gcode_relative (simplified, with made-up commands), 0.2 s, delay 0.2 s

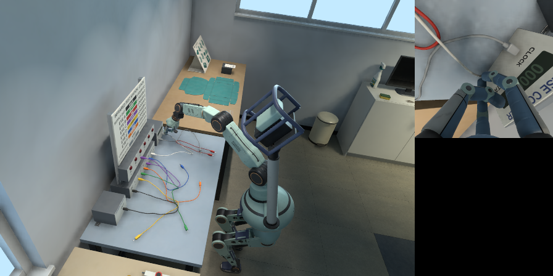R 631 -342 48, 42 -1 -91, 91 -2 42, 11, tips 0 27 107, 7 -1 145, -7 0 145. Base. Camera 211 1174 1236, 6 -79 -61, -98 -16 10

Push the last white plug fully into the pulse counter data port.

G91 G1 X-5.3 Y-3.9 Z14.7 A0.0 B0.0 C0.0 S31.1
M100 (index) 1.0 2.1 0.1
M100 (middle) -1.1 2.0 0.1
